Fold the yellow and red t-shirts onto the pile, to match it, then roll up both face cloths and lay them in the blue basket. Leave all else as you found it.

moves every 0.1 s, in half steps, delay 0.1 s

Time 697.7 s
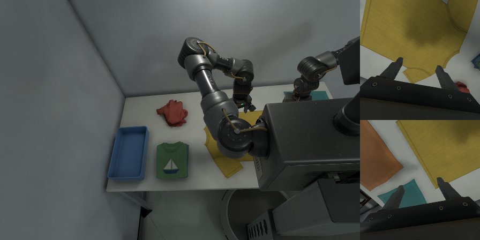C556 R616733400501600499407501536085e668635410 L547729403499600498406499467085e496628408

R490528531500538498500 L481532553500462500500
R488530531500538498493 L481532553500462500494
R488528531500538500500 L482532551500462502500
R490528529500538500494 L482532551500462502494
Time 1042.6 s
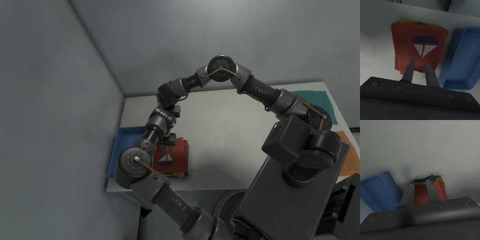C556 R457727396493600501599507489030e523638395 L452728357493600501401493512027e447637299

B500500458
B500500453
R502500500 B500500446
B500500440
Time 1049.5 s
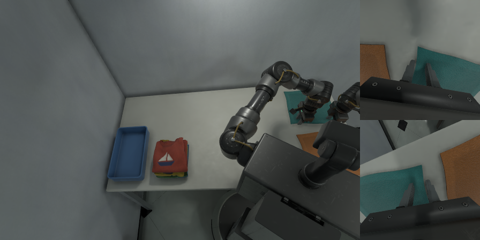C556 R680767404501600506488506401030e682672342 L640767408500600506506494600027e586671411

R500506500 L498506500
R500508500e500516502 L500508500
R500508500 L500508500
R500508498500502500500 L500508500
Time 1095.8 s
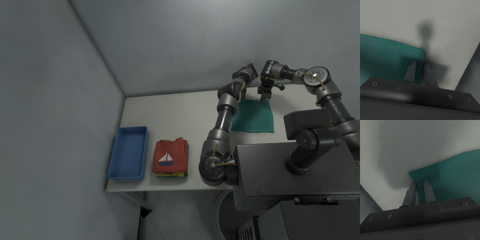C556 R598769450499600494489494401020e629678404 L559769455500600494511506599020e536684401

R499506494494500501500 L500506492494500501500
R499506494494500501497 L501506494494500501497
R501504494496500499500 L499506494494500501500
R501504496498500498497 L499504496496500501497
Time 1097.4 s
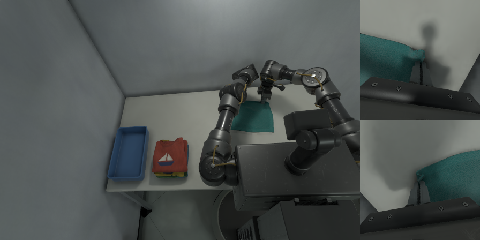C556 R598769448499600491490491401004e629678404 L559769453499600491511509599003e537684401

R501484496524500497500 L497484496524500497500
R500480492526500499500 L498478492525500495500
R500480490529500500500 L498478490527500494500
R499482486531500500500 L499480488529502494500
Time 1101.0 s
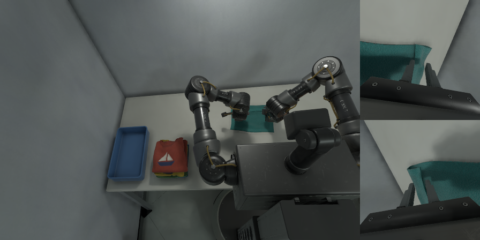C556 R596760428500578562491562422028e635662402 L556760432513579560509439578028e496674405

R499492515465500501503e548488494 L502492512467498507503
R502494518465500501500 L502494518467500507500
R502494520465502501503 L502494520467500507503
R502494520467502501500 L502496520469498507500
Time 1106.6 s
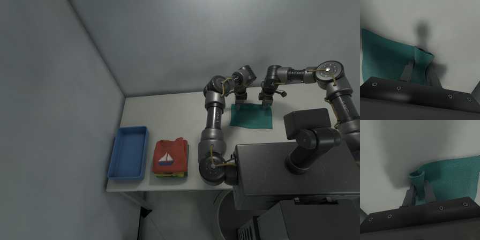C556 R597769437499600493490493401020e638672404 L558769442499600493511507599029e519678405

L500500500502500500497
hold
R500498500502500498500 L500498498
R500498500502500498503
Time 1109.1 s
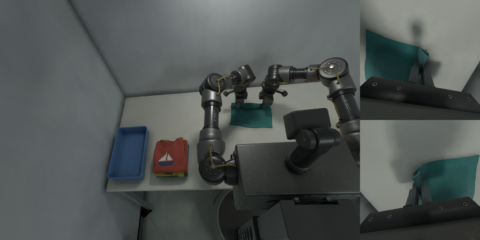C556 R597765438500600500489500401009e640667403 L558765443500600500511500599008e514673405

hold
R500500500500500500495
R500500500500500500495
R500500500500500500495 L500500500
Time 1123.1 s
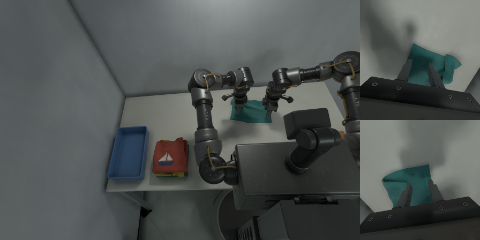C556 R596755419500600500489500401041e647658400 L553755427500600500510500599040e501664403

R498510498500502500500 L504512497500504498500
R497522496500504500500 L505524495500506498500
R495530497500506500500 L503530495498506500500
R495528497500508500500 L503530495500506500500
R495528497500508500500 L505530495500508500500
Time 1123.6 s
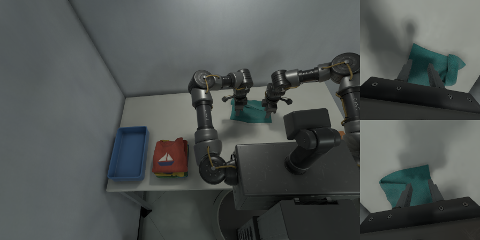C556 R595759418500600500487500401041e647661401 L554759427500600500513500599040e502666404

R497528495500506502500 L505530493500508500500
R497528495500506502500 L505528495500506500500
R497528496500506500500 L503528495500506500500
R498518498 L502516498
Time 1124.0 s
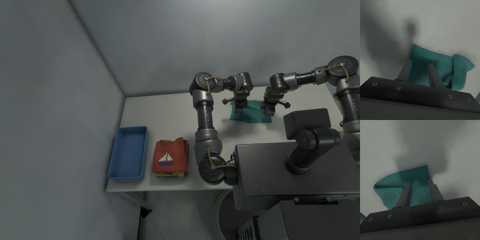C556 R594764418500600500482500402041e646666402 L555765426500600500518500598040e503670405

L500506498
hold
hold
hold
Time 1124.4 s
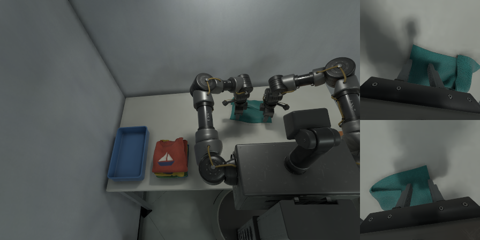C556 R594767417500600500481500402041e646668403 L555767425500600500520500598040e503672405

L500502502
R500504500 L500506502
R500508500 L500508500
R500510500 L500508500
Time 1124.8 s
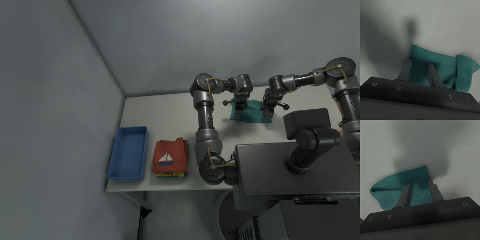C556 R594767418500600500481500402041e646668403 L555767425500600500520500598040e503672405

R500508500 L500508500
R500508500e498502500 L500508500
R500508500e498502500 L500508500
R500510500500502500497e498502500 L500512500
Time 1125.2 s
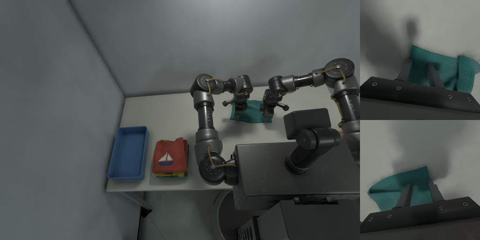C556 R594769418500600500481500402041e645669403 L555769425500600500520500598040e503673405

R500500500500500500500e500500500 L500500500
R500498500498500500490e500502500
R500500502498500500505
R500502500500500500510
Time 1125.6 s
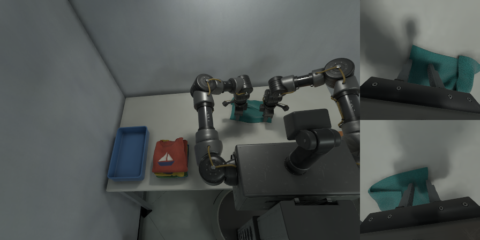C556 R594769418500600500481500402030e645669403 L555769425500600500520500598040e503673405

hold
hold
hold
hold
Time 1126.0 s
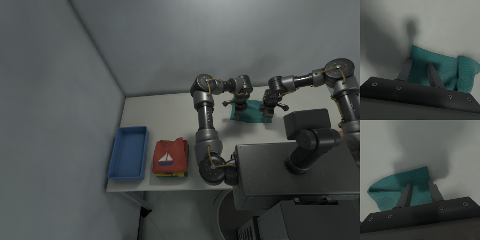C556 R594769417500600500481500402040e645669403 L555769425500600500520500598040e503673405

L500502500
R500504500 L500504500
hold
L500504500
R500504500
R500506500498500500495 L500506500500500500495
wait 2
R500506502500500500497
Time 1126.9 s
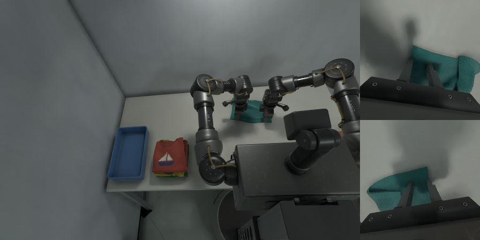C556 R594769417500600500481500402035e645669403 L555769425500600500520500598035e503673405

hold
hold
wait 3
R500506500500500500503
hold
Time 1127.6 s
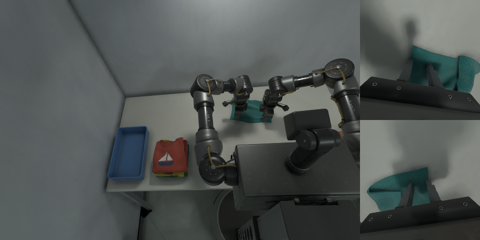C556 R594769417500600500481500402032e645669403 L555769425500600500520500598035e503673405

L500504500
hold
L500506500
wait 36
R500506502500500500495 L500504500498500500495
L500506500
hold
R502506500
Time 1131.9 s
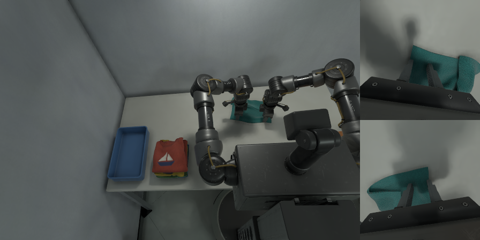C556 R594769418500600500481500402030e645669403 L555769425500600500520500598034e503673405

R502506500498500500497 L500506500500500500497
hold
R500506500500500500497 L500506500500500500497
hold
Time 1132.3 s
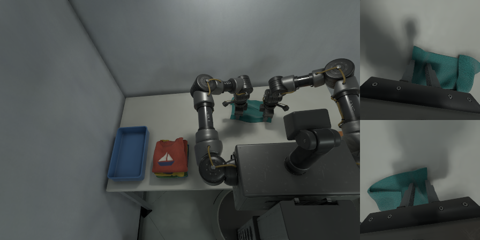C556 R594769418499600500481500402028e646669403 L555769425500600500520500598028e503673405

R500506500500500500495 L500504500498500500495
hold
R500506500498500498495 L498506500498500500495
L498506500500500500500
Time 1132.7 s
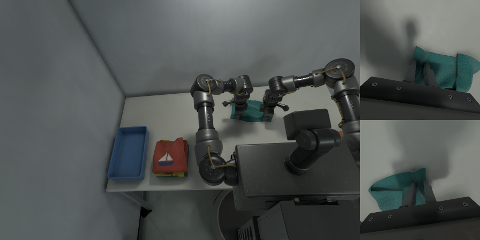C556 R594769418499600500480500402020e646669403 L555769425500600500520500598020e504673405

hold
hold
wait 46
R500504500500500500495 L498506500498500500495
R500506500
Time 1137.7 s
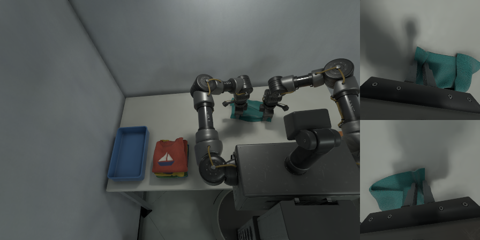C556 R594769418500600500481500402015e645669403 L555769425500600500520500598015e503674405

hold
hold
R500506500500500500497 L500506500500500500497
hold
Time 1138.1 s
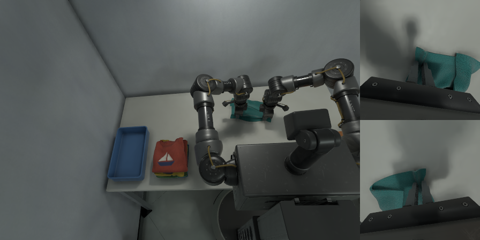C556 R594769418500600500481500402011e645669403 L555769425500600500520500598011e503674405

hold
hold
hold
hold
hold
hold
hold
hold
hold
hold
hold
hold
hold
hold
L500504500
hold
L500506500
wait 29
L500504500
hold
L500506500
hold
hold
hold
hold
hold
hold
hold
R502490500498500500500 L498490502
R502474502 L498472502500500502500
R502458502498502500495 L498458502500500502495
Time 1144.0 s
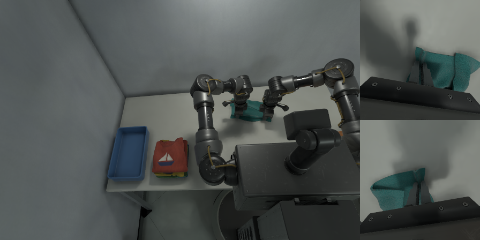C556 R594768417500600500481500402006e645669403 L555768425500600500520500598006e503673405

R502452500 L500450500
R502444498500500500500 L500444498500498500500
R500440500500498500500 L500440498
R500436502500496500500 L498436498500498500500e498448488
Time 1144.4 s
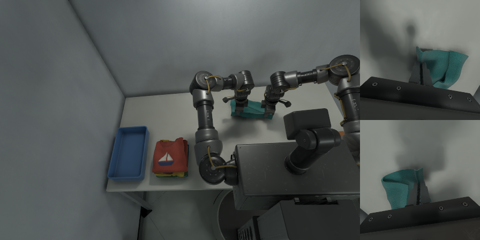C556 R594759418500600499480499402004e647663401 L555759426500600500519500598004e503667404

R500432500 L499432496500498500500e503432483
R500428500500496500500 L499428494500496500500e502432481
R500432498 L498432492e500446482
R500434498500496500500 L498434492498496500500e498450480
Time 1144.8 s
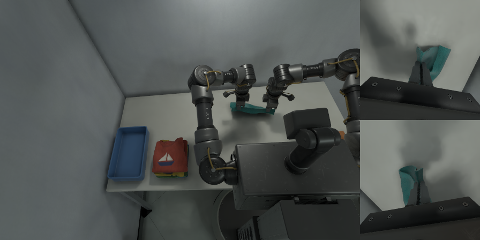C556 R594746418500600499482499402004e648654399 L555746425500600500518500598004e502655401

R499438494500496500500 L498438488498496500500e501442475
R498438490500494500500 L498438482500494500500e497444476
R499438484500494500500 L497438476500494500500e491450477
R497440478500494500500e501454477 L496440472500494500500
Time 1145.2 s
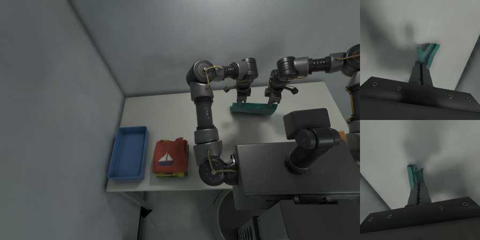C556 R594733417500600500485499401004e649645395 L554733423500600500515500599004e501644397

R497444476500494500500e500448471 L496442470500494500500
R499448476e497444466 L495448468e492456473
R499452476498494500500e500452469 L497452468498496500500e495452468
R501456473 L499456465496494501500e496456470
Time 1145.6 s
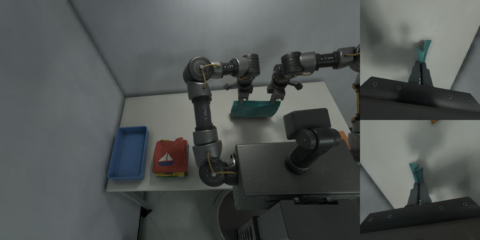C556 R594722413500600500488500401004e649635390 L554722417500600500512500599004e499636392

R500458471496496501500 L499458465496494501500
R500460469494496499500 L500460463494496501500
R499462467494494499500 L498462462494496501500
R498464464494494499500 L497464458494496501500
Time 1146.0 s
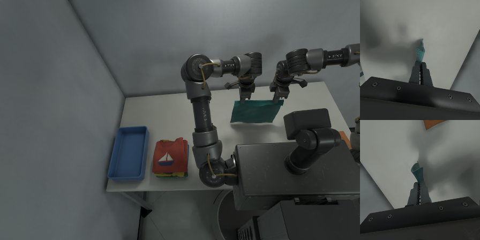C556 R594713407499600497491497400004e651629385 L554713410499600498509502600004e498629387

R500468461 L499468457494496499500
R500476461494496501500 L501474457494496499500
R500482461494496501500 L499482457494496501500
R500488461492496500500 L499488457494496501500
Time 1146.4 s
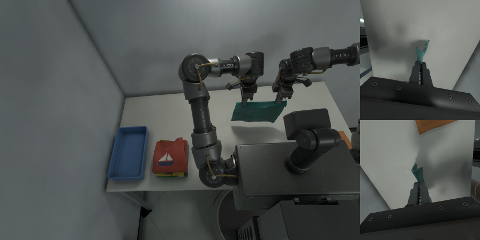C556 R594707399500600494494494400004e652625382 L553707402500600494506506600004e495625384

R500492459492498500500 L499494457492496502500
R500496459492498500500 L499496455492498500500
R500496459492498502500 L499496457492498500500
R500496459492498502500e509496494 L499496457490498500500
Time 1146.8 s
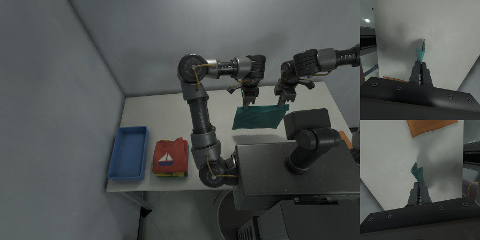C556 R594705393500600490495490401004e654624381 L553705395499600491504509600004e493624383

R499498457492498500500 L499496455490498500500
R501498455492498500500 L501498455492498500500e493498497
R499498457492498500500 L499498457492498500500
R500498471 L500500471494500501500
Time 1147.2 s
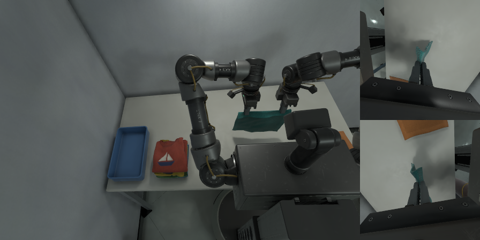C556 R594705385500599485496485401004e656624380 L553704386499599485503515599004e491624383

hold
R500502500498500500500
hold
R500500500
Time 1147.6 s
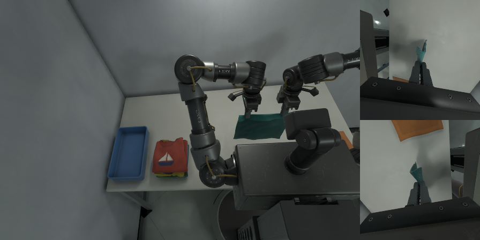C556 R594704380500598482497482402004e656624380 L553704381499598483503517598004e491624382

hold
hold
hold
hold
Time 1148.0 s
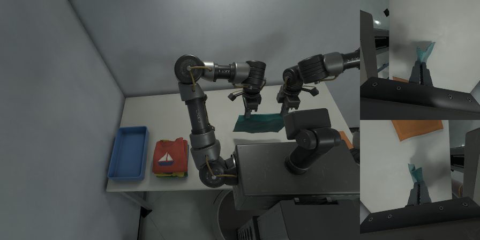C556 R594704380500598482496482402004e656624380 L553704381499598483503517598004e491624382

hold
hold
hold
hold
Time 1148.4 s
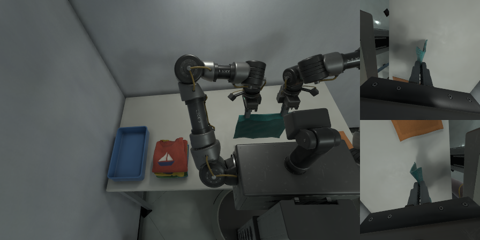C556 R594704380500598482496482402004e656624380 L553704381499598483503517598004e491624382

hold
hold
hold
hold
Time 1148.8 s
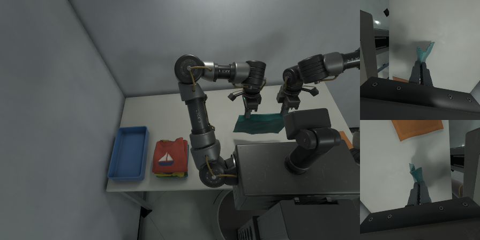C556 R594704380500598482496482402004e656624380 L553704381499598483503517598004e491624382

hold
hold
hold
hold
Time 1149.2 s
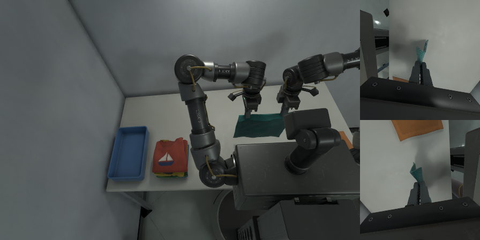C556 R594704380500598482496482402004e656624380 L553704381499598483503517598004e491624382

hold
hold
hold
hold
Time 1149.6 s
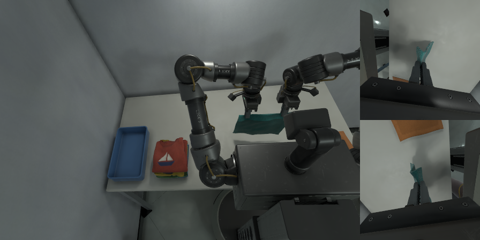C556 R594704380500598482496482402004e656624380 L553704381499598483503517598004e491624382

hold
hold
hold
hold
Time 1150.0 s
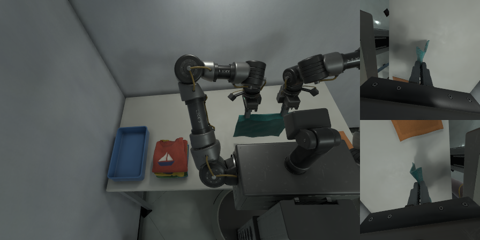C556 R594704380500598482496482402004e656624380 L553704381499598483503517598004e491624382

hold
hold
hold
hold
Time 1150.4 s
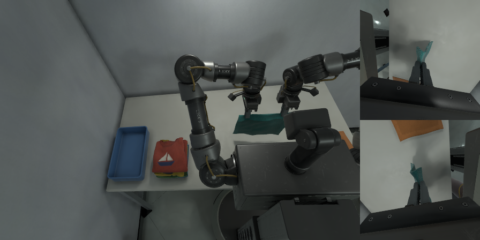C556 R594704380500598482496482402004e656624380 L553704381499598483503517598004e491624382

hold
hold
hold
hold
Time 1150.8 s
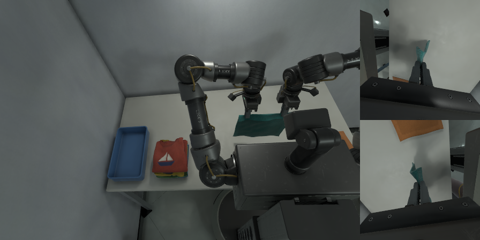C556 R594704380500598482496482402004e656624380 L553704381499598483503517598004e491624382

hold
hold
hold
hold
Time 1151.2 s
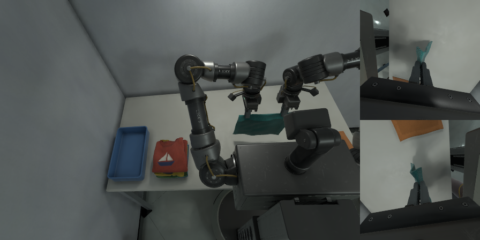C556 R594704380500598482496482402004e656624380 L553704381499598483503517598004e491624382

hold
hold
hold
hold
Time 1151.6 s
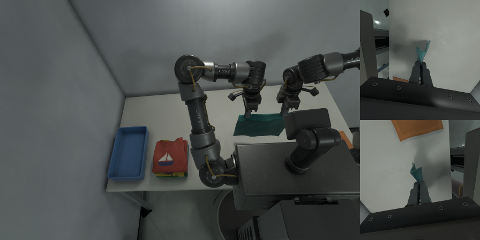C556 R594704380500598482496482402004e656624380 L553704381499598483503517598004e491624382

hold
hold
hold
hold
